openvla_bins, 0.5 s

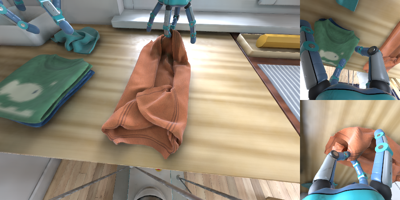R 63 -210 341, 0 56 83, -48 72 -49, 0, tips 0 -7 121, 75 0 122, 0 6 119, -76 0 122. L -220 -163 226, 0 57 82, 58 -67 47, 36, tips 0 25 123, 96 0 109, 0 -24 123, -93 0 111. Base. Head 0 56. Camera 240, 0 -56 -83

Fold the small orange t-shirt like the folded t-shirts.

131 131 140 128 128 128 0 128 128 128 128 128 128 128 128 128 128 128 128 128 128 128 128 128 128 72 128 128 128 128 128 128 128 128 128 128 128 128 128 128 128 128 128
